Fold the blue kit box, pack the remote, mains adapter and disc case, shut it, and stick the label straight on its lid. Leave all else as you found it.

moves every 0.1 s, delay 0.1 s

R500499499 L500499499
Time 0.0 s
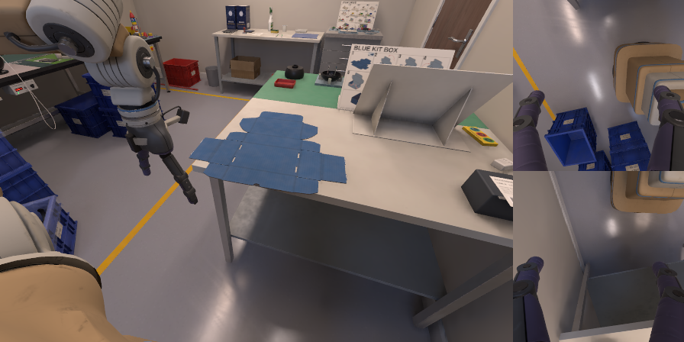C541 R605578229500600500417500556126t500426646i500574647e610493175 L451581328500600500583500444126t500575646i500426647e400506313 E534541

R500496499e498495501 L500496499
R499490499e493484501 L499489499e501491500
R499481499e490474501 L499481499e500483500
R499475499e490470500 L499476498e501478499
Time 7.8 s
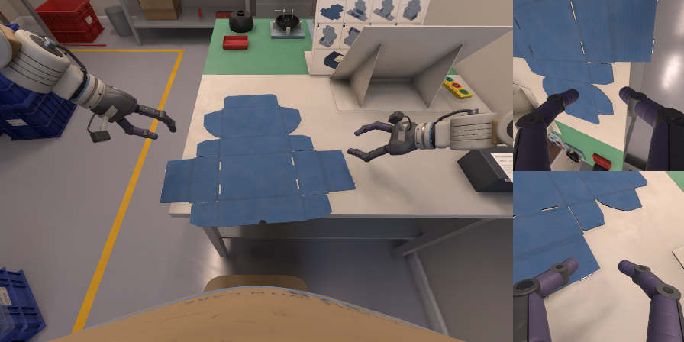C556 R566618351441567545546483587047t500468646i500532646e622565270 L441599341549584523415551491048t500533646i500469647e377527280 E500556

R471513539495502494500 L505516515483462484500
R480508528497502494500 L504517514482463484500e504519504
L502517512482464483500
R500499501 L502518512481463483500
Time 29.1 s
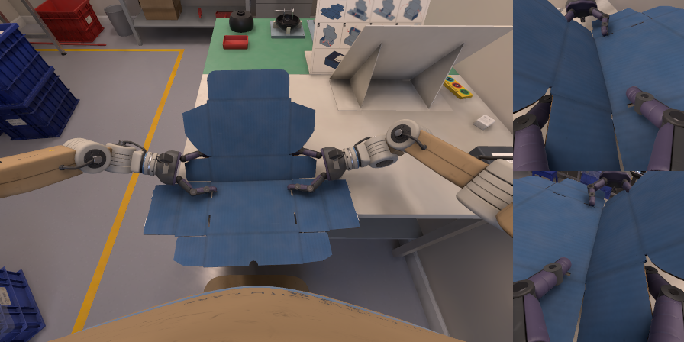C556 R522628329407536496483466592061t500461646i500539647e597576283 L469628327593536502489534407064t500540646i500459647e386568279 E500556

R499498494519494494500t500501500i500498500 L501499495518507508500i500501500
R499498494523492491500i500500501 L501498495522509511500t500491499i500515498
R499497493529489489500t500500501i500499500 L501498493528510513500t500483497i500529494
R500498491531489490500t500504500i500492499 L501498491530511512500t500476494i500538488
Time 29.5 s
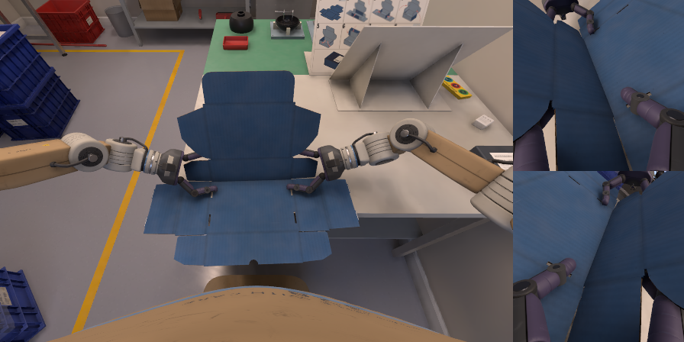C556 R521626327412548499466440573051t500469645i500536647e604575280 L470627325587549505471560425032t500525644i500477644e383562280 E500556

R500499488532489491500t500507499i500483497 L502496488531511511500t500485497i500524493
R500500486533489492500t500514497i500473493 L502496486532512510500t500511503i500483505
R501500485533488493500t500518495i500468489 L501498486532512509500t500514505i500476508
R500501485533486494500t500512497i500481494 L501500487532514509500t500514504i500475507
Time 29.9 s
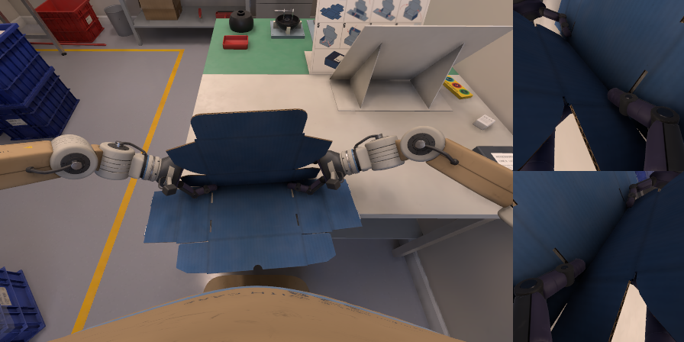C556 R521627322417556508451421538017t500481643i500514642e611575273 L471627320582555514453579460032t500523644i500475646e378558276 E500556

R500501488532484494500t500493503i500512505 L501503487530515509500t500505502i500497501e497495499
R500503489530480493500t500491504i500515506 L501505489528519509500t500498500i500517496
R500505492525479494500t500491503i500517506 L500507492523521509500t500489497i500533490
R500505494515485496500t500490503i500512503 L500505495514515506500t500482493i500538483
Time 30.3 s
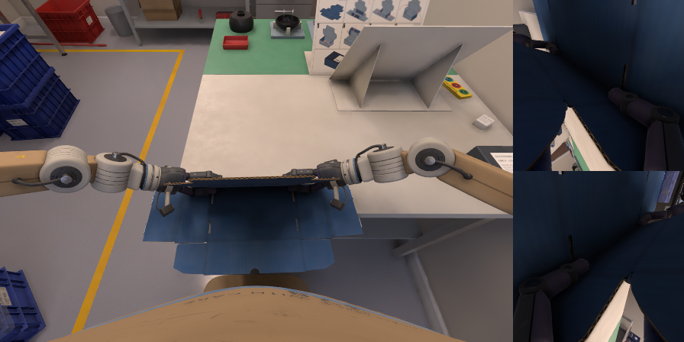C556 R521628319419558511441420489027t500482644i500525647e614574272 L471628317579558517440580507026t500518644i500476646e377556277 E500556

R500504497t500488504i500508502 L499504497t500488496i500528489
R500503498501498499500t500485505i500504501 Lt500494498i500522493
R500503499t500483505i500501500 Lt500497500i500517496
Rt500482505i500499500 Lt500500501i500513497
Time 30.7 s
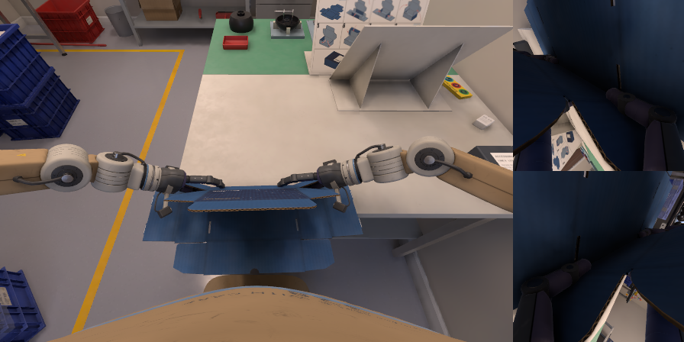C556 R521628318420559510441422482032t500483644i500531648e614574272 L471628317579559516440579511025t500517644i500475646e377555277 E500556

R500504499501498499500t500490504i500493499 L500503497503505502500t500499500i500514496
R500506497509491498500t500502500i500483495 L500505496510512504500t500492497i500525491
R501507496515484496500t500511496i500470489 L499507494517518506500t500488495i500532487
R500506496513486497500t500517493i500460483 L499507495515516505500
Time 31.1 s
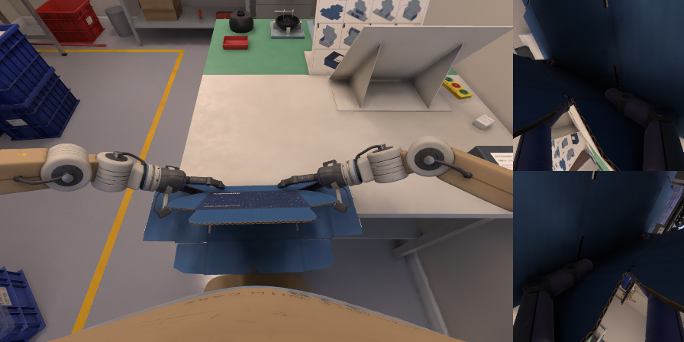C556 R521628318420559510441425469029t500486643i500532649e615573273 L470628317579559516439575524024t500515643i500474647e377555278 E500556

R499508499504493499500t500515494i500460483 L500508497505510503500i500532487
R498507503488507503500t500508497i500467488 L501507502489496499500t500496498i500525491
R498503507473520506500t500494501i500483495 L501503505475483494500t500506501i500510497
R498496509467524508500t500483502i500499499e494504503 L501497508469478491500t500515503i500495500
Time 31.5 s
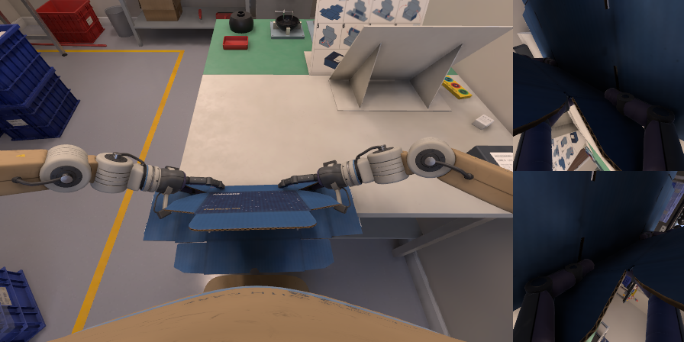C556 R521628319420559512440420492021t500485644i500522645e614574271 L471628317579559517440580503021t500517644i500480645e376556276 E500556

R498495511465522509500t500486502i500506501 L500496510466479490500t500512502i500492501
R500496512465517508500t500478502i500517502 L499497512466483490500t500520502i500481501
R501498513463515508500t500483502i500507501 L498498513464485490500t500515502i500492501e511504509
R502498514457517508500t500475500i500510500 L497498514458483489500t500524501i500490500e513506510
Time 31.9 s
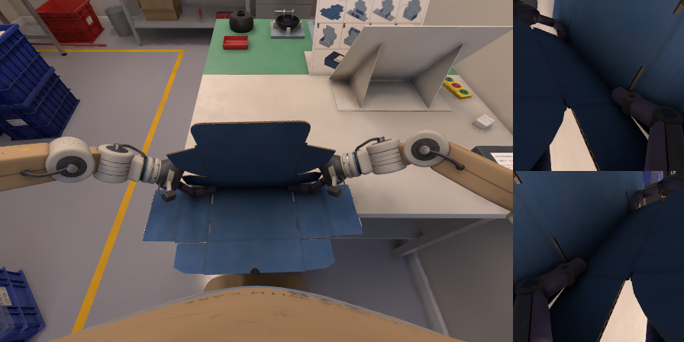C556 R521626324416554505455425549044t500472645i500533647e610575276 L471626322583554511458574448045t500527645i500466647e379558278 E500556

R503498513454519508500i500503500 L495498514455482489500i500497500e514510509
R505498509462516506500t500478500i500505500 L494498509463484491500t500521500i500495500e509508505
R510497505476510503500t500484500 L490497504476489495500t500516500e503504501
R523492502489505501500t500491500 L478492500488494498500t500509500
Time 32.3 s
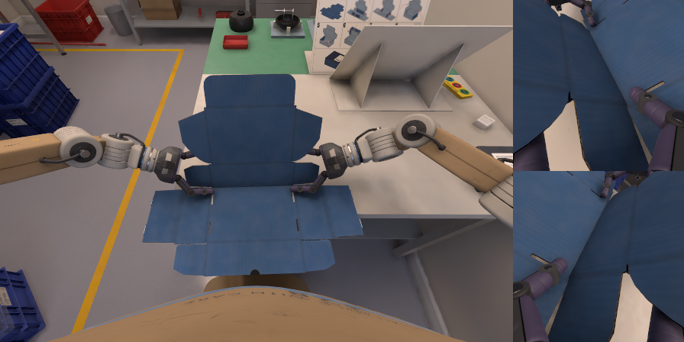C556 R523625328412547497475458587072t500449645i500538647e604574280 L468625326588547503481542411073t500551646i500462647e382560279 E500556

R536487501495503500500t500504501 L464487499494497500500t500494501
R542485500497502500500t500512501 L458485498497499500500t500488501
R543484501497501500500t500512501 L457485498498499500500t500488500
R542484501497501500500t500508500 L457485498497499500500
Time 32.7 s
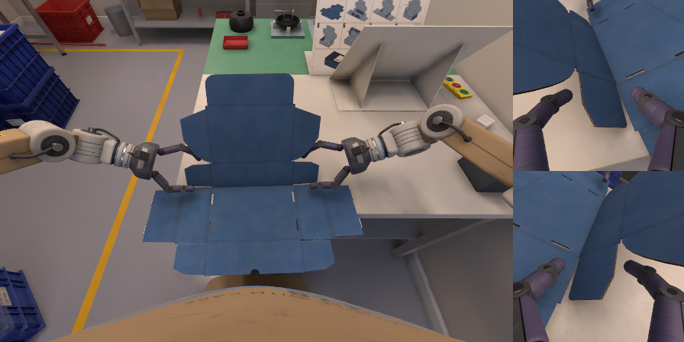C556 R542619329412547497478464591064t500458646i500539647e611568279 L449619326588548503484536408064t500541646i500461647e374555274 E500556

R540484499500500500500t500504500 L460484497500500499500t500497500
R527487490514494502500t500503500i500494499e520488488 L474487489514506498500t500497500i500507499
R513490480530488505500t500501500i500500499 L488489480530512498500t500499500i500501500
R506490474538485506500i500501500 L495491475539515498500i500499500
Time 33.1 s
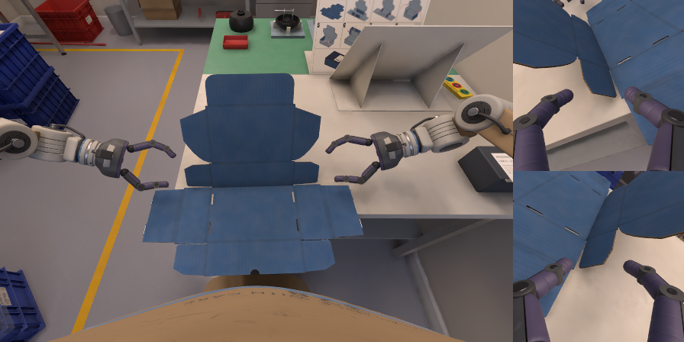C556 R551615325410545500473446579058t500461646i500536646e620564272 L440615321589545506478554419058t500539646i500464646e368551266 E500556

R505490475540486505500 L497491475540515498500i500497500
R505492475541486504500 L497493475541514498500e488494478
R504495474541487504500 L498494475541513498500
R503497474540488504500 L499497475540512499500
